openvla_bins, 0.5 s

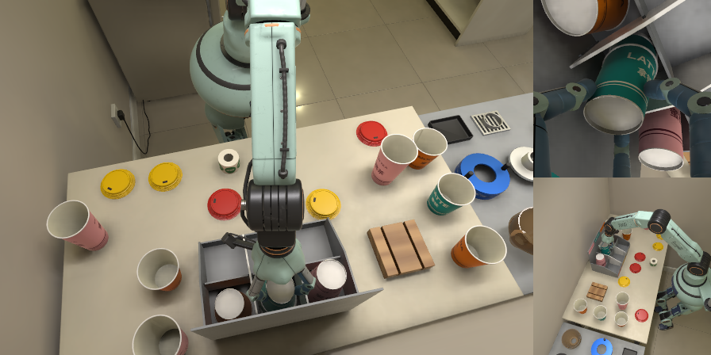R 24 207 653, 5 67 74, 75 -51 42, 56, tips 0 -37 146, 29 16 146, -33 18 146. Base. Camera 823, 0 -48 -88

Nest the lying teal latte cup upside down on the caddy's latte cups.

128 139 147 128 128 128 102 128 121 129 131 130 129 122 133 130 128 128 128
